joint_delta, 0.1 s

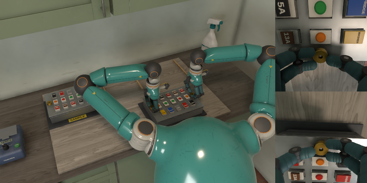R joints 145 55 -87 113 -61 84 61, 399 -36 989, 1 0 -100, -90 -43 -1, 15, tips 0 -18 129, 12 15 131, -12 15 130. L joints 127 81 -62 138 -58 95 -74, 320 174 988, 2 1 -100, -96 -29 -2, 15, tips 0 16 129, 12 -17 131, -12 -14 130. Torso joints 368. Base. Camera -562 257 1880, 75 -1 -66, -4 -100 -3

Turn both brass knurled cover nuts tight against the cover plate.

R500500498503501498509486t500513493i500489494m500489494 L499498504499503502368486t500493496i500510495m500506497 B500500500
